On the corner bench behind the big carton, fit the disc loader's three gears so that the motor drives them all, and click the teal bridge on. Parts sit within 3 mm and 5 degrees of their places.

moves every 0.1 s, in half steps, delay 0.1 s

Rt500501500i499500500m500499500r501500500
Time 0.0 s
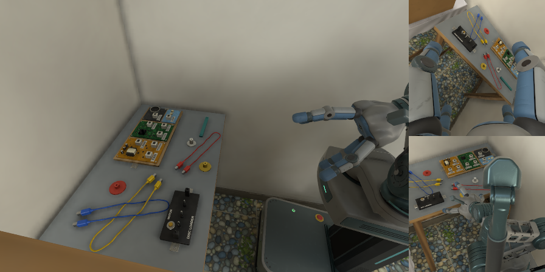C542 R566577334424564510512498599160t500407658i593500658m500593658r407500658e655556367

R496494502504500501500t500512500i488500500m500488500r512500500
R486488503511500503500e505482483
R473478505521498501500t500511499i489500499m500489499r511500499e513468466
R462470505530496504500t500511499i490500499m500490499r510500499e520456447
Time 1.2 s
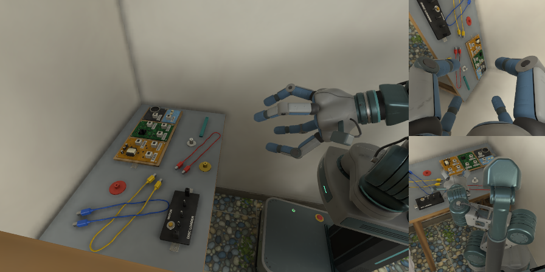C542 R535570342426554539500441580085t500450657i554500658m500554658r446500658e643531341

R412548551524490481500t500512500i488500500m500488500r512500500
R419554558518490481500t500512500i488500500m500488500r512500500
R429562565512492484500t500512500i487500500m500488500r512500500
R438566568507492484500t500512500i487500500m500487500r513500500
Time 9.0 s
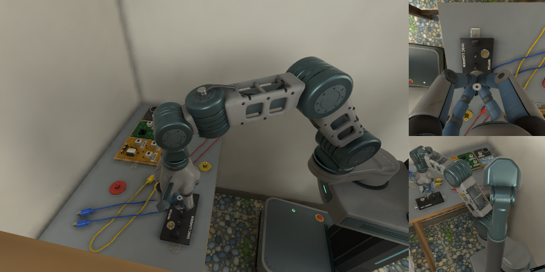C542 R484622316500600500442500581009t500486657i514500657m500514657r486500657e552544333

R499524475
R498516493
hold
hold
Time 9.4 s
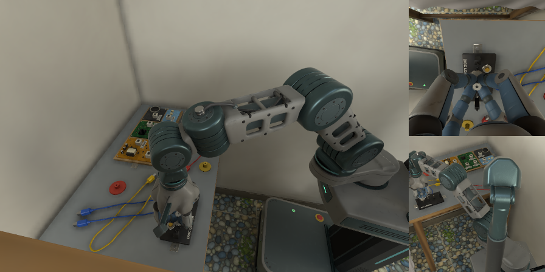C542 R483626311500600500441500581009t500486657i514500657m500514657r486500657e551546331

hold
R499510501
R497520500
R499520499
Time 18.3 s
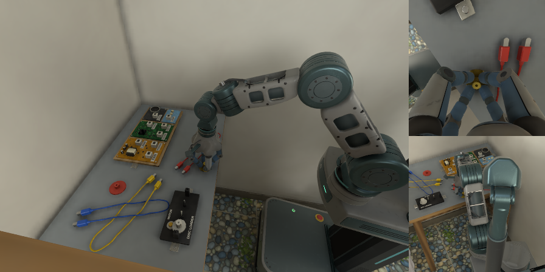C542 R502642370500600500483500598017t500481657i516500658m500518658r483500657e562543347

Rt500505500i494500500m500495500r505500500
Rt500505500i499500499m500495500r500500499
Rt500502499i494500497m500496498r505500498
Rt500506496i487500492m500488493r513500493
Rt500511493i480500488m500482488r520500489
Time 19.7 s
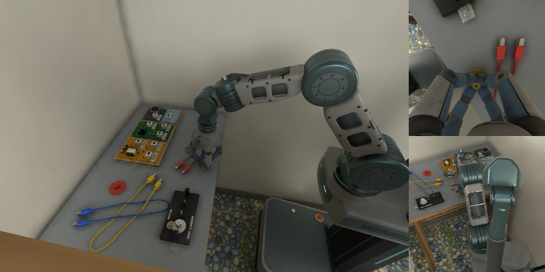C542 R502634369499600500482500598009t500486656i513500657m500514657r485500657e564540346

R483436451500488500500
R473448424500482497500e498502462
R467464405500476497500
R464478396500474500500
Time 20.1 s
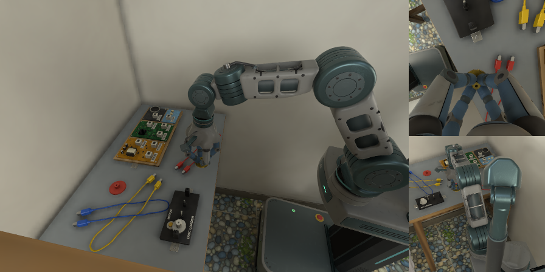C542 R497622355500600500470500595009t500486656i513500657m500514657r485500657e565539339

R462490395500474500500
R462498395500474500500
R461502393499474501500
R465506397499474501500
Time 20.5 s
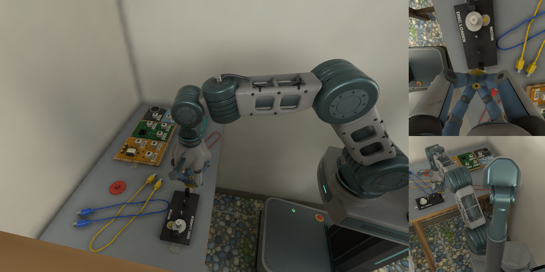C542 R489621332500600500452500588009t500486656i513500657m500514657r485500657e560543330

R471514417500478500500
R477522440500484500500
R487528468
R495530487
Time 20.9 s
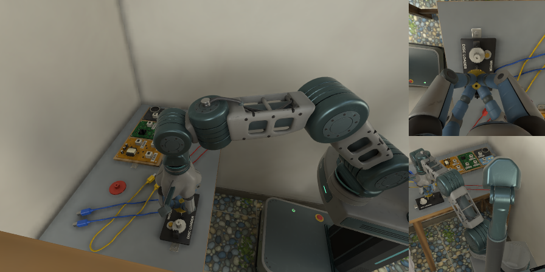C542 R484625319500600501442500581009t500486656i513500657m500514657r485500657e555548325

R500520497499498501500
hold
R500500500
hold
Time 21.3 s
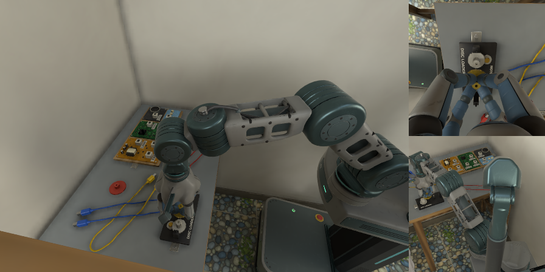C542 R484628318500600500441500581009t500486656i513500657m500514657r485500657e555549324

R500502500
R500506503
R500512503
R500516503
R500514500
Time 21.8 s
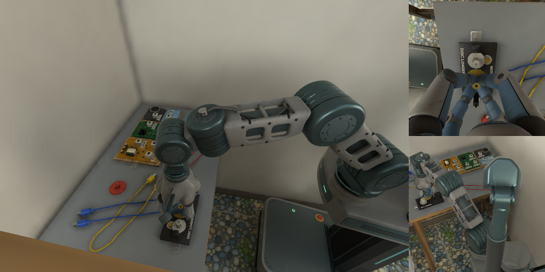C542 R484629318500600500441500581009t500486656i513500657m500514657r485500657e554549324

R500508500
hold
hold
hold
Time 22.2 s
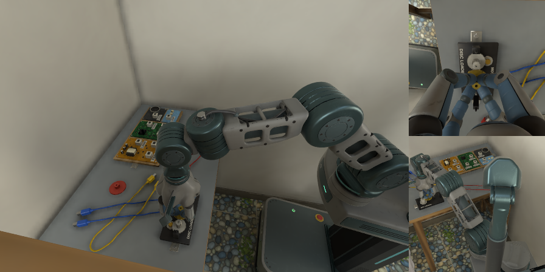C542 R484631318500600500441500581009t500486656i513500657m500514657r485500657e554550324

R500510500e498508496
R500522500e497514494
R500528500
R500524500t500508496i485500492m500486493r515500492
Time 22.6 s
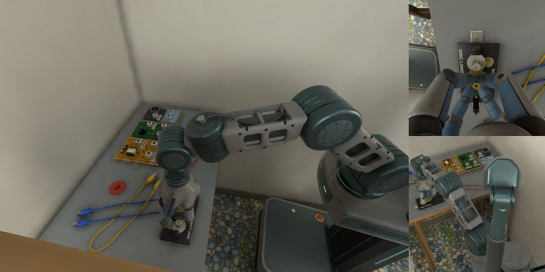C542 R484634318500600500441500581009t500486656i513500657m500514657r485500657e554551324

R500514500t500503499i495500498m500495498r505500498
Rt500499500i501500500m500501500r499500500
Rt500497500i503500500m500503500r497500500
Rt500495499i505500499m500505499r495500499
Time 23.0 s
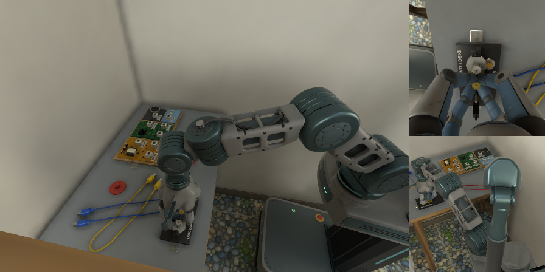C542 R484637318500600500441500581013t500484657i515500658m500516657r483500658e553552324

Rt500489500i513500499m500511499r489500499
Rt500491501i511500500m500510500r491500500
Rm500507501r495500500
hold
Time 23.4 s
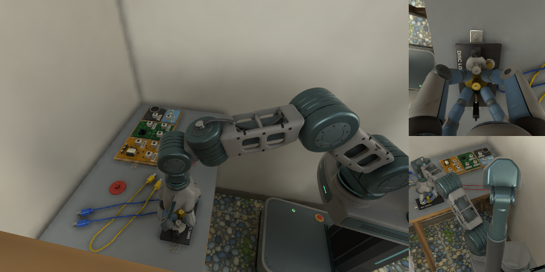C542 R484637318500600500441500581033t500474657i526500657m500526657r474500657e553552324

hold
R500480500
R499456501
R490434507500502506500
R481428515499504513500
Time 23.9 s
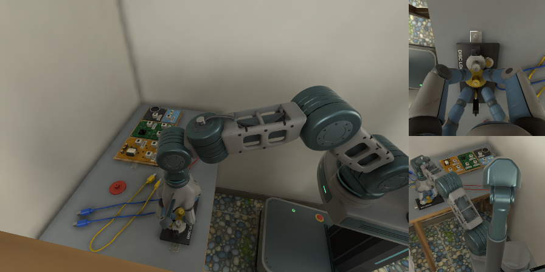C542 R483631319499600500442499581034t500474657i527500658m500526658r474500657e555550324

R467446526499506524500
R453470538499506533500
R447486541499506535500
R443490542501508537500
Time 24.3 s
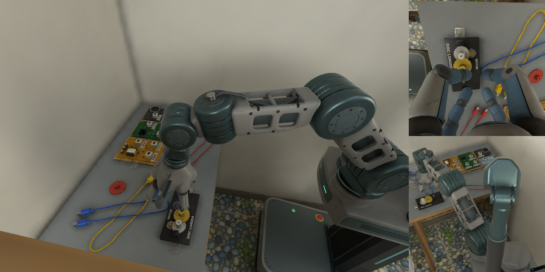C542 R476622324484599500445491583034t500474657i527500658m500526658r474500657e558545326

R440496545499508538500i499500500
R439504547499508538500
R433514550499508538500e496516513
R429522551499508538500
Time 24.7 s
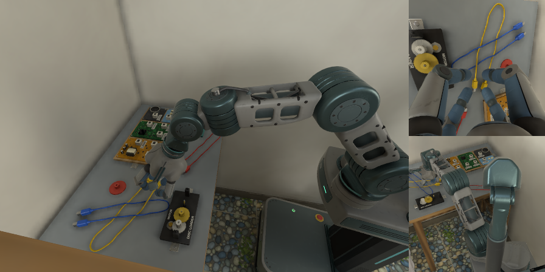C542 R461621334455589502456476587034t500474657i526500658m500526658r474500657e560545330

R426528554499506538500
R430532555499506535500
R443528545501506528500
R458520529500504520500
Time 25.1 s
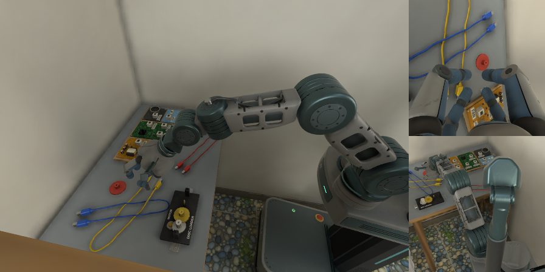C542 R446626346435576504467467588034t500474657i526500658m500527658r474500657e555552335

R478512515500502511500
R493506507
hold
hold
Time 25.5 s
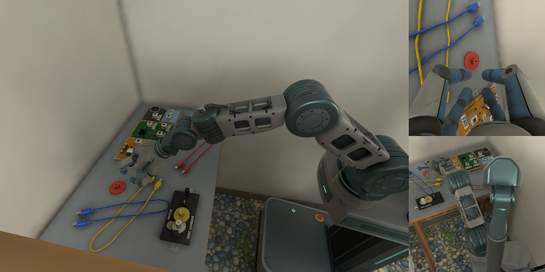C542 R442628348430571505471465589034t500474657i526500658m500526658r474500657e553554336

hold
R501500501
R504500501 B502500501
R507500501 B504500502
R508500500 B505500502
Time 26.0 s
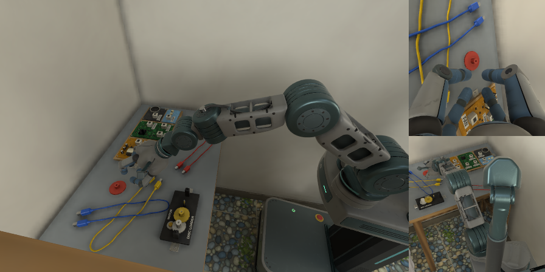C542 R442628348430571505471465589034t500474657i526500658m500526658r474500657e553553336

R513500498 B506500503
R514500500 B507500504
R516500501500502500500 B509500504
R520500502 B510500504
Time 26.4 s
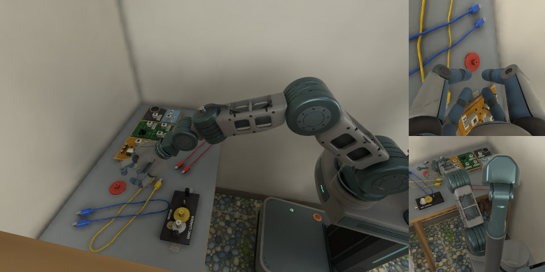C542 R442628347430571504470465589034t500474657i526500658m500526658r474500657e552552335

R523500505500502500500 B511500505
R524500507500502500500 B511500506
R526500505500502500500 B512500506
R526500508500502500500 B514500506
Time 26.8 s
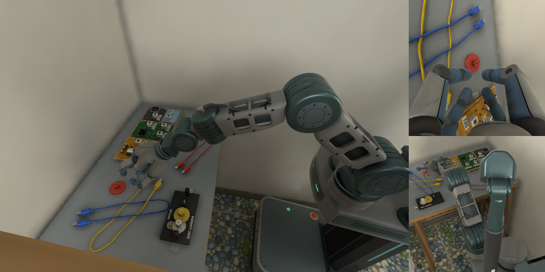C542 R442628347429571504470465589034t500474657i526500658m500526658r474500657e552549335

R527500509500502500500 B515500506
R529500511500502500500 B515500507
R533498509500502500500 B515500507
R534500508500504500500 B516500507
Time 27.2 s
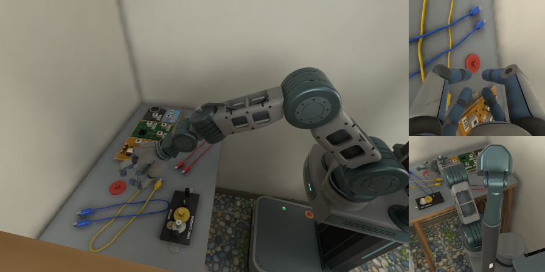C542 R442628346429570504470465588034t500474657i526500658m500526658r474500657e550546334

R531500511 B516500507
R531502511e523490500 B516500508
R533500512500502500500e523492500 B516500508
R533500512500504497500e525490497 B517500507
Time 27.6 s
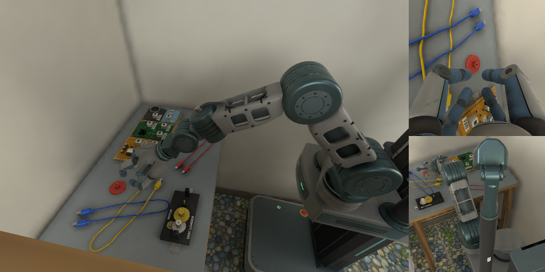C542 R442628346429570504469464588034t500474657i526500658m500526658r474500657e548543334

R531500513500504497500 B517500507
R530500515500504500500 B516500507
R531500511 B515500507
R530498512500504500500 B515500507
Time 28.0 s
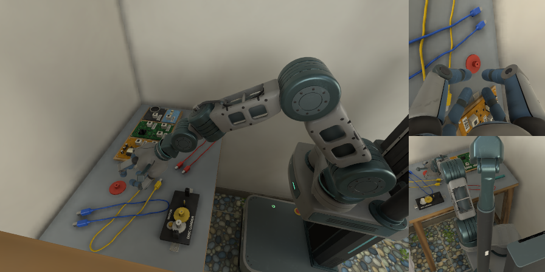C542 R442628346429570504470465589034t500474657i526500658m500526658r474500657e546541334

R529500511 B515500507
R527500512500502500500 B514500506
R526500511500502500500 B513500506
R524500512500504500500 B512500505
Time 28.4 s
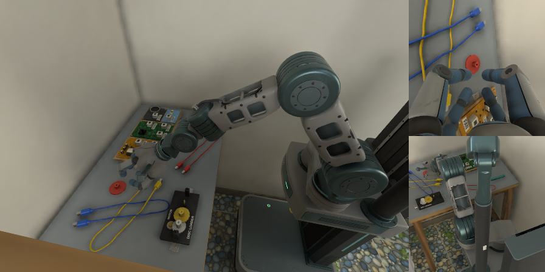C542 R442628346429571504470465588034t500474657i526500658m500526658r474500657e545538334

R520500511 B511500505
R520500511 B509500504
R517500508500502500500 B508500504
R514500508 B508500503
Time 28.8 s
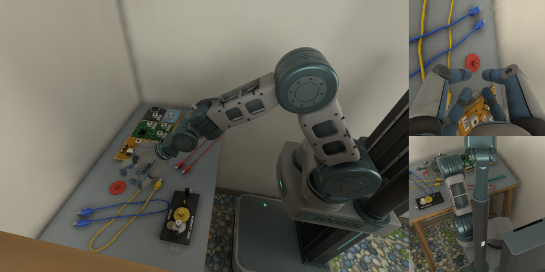C542 R442628347429570504470465589034t500474657i526500658m500526658r474500657e544537334

R511502508 B507500503
R509500508501502499500 B505500502
R509498505 B503500502
R506500503 B502500501
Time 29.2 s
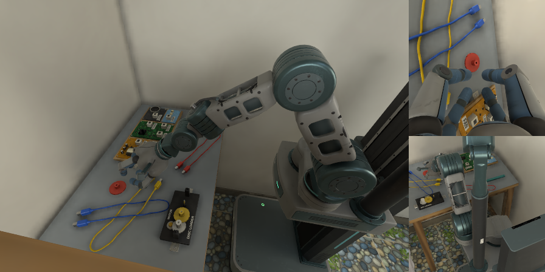C542 R442628347429571505470464589034t500474657i526500658m500526658r474500657e543536334

R502500504
R499500507499502499500
hold
hold
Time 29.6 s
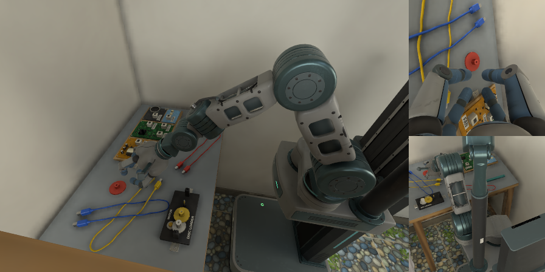C542 R442628348430571505471465589034t500474657i526500658m500526658r474500657e542536334

hold
R496500499500500494500
R489502497498500487500
R480504498498500479500
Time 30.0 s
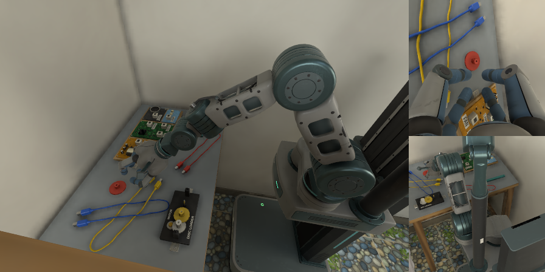C542 R441628348432573505470466589034t500474657i526500658m500526658r474500657e541536334

R476506496498500470500
R473506496498500468500
R472506495498500465500
R472508495498500465500
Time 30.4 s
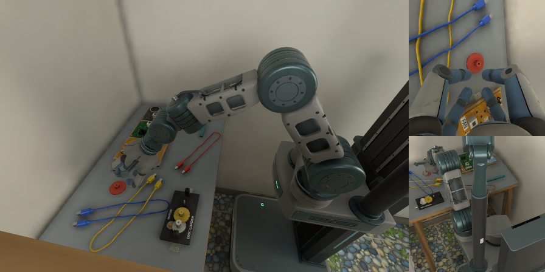C542 R437630347446584504464473589034t500474657i526500658m500526658r474500657e534538335

R470508494498500465500
R469508495498500465500
R469508495495500465500
R470508494495500465500
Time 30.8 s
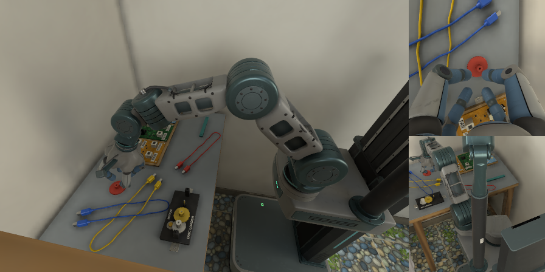C542 R431632346473596502458486590034t500474657i526500658m500526658r474500657e515548339

R472508495496498466500
R476512496499500472500
R482516499498500479500
R490524496498500487500
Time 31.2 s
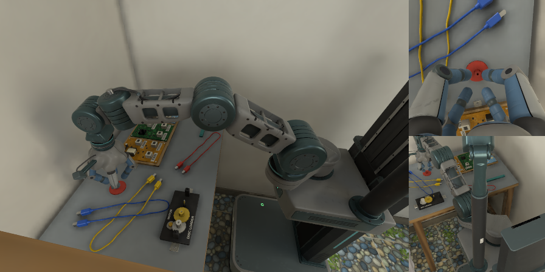C542 R426634345496600501457497590034t500474657i526500658m500526658r474500657e499562344

R496532499498500493500
R499534499
R500530500
R501518501
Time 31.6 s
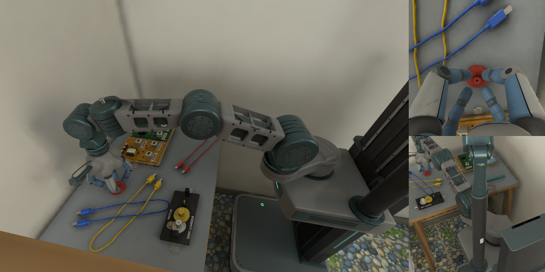C542 R425641345501600500457500590034t500474657i526500658m500526658r474500657e496568346

R500506500
hold
hold
Rt500505500i495500500m500495500r504500501
hold
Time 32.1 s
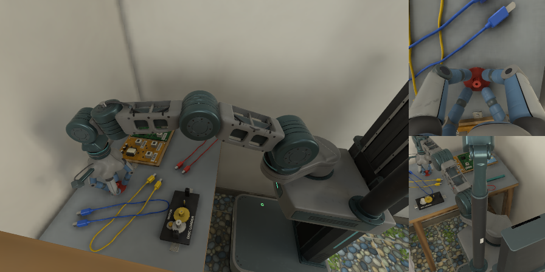C542 R425642345500600500457500590034t500474657i526500658m500526658r474500657e496568346

Rt500505500i495500500m500495500r504500500
Rt500505500i495500500m500495500r506500500
Rt500505500i495500500m500495500r506500500
Rt500505500i495500500m500495500r505500500
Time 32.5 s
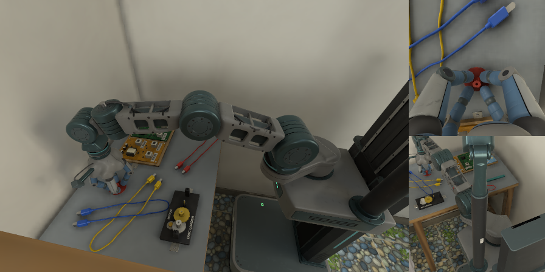C542 R425642345500600500457500590020t500481658i519500658m500520658r480500658e496568346

Rt500505500i495500500m500495500r506500500
Rt500505500i495500500m500495500r506500500
Rt500501500i497500500m500497500r503500500
Rt500505497i492500496m500492496r507500496
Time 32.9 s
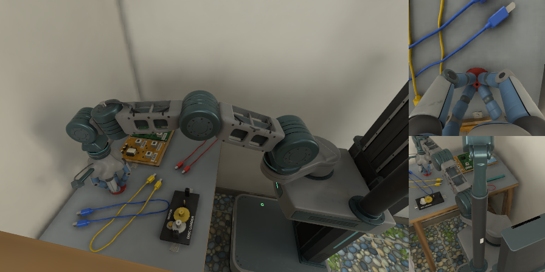C542 R425642345500600500457500590012t500485658i515500658m500516658r485500659e497568346

Rt500509494i485500491m500485491r515500491
Rt500513492i480500487m500480487r520500487
Rt500512493i481500488m500481488r519500488
Rm500482489
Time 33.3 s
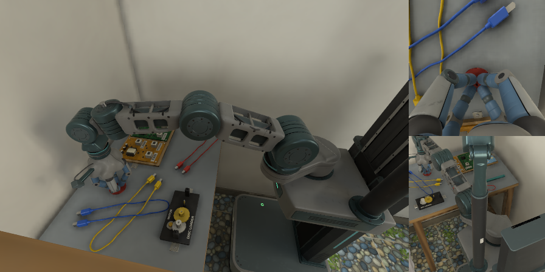C542 R425642345500600500457500590009t500487656i514500657m500514657r486500657e496568346

Rt500511494i482500489r518500489
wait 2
R500480500
R503458500
R507438498
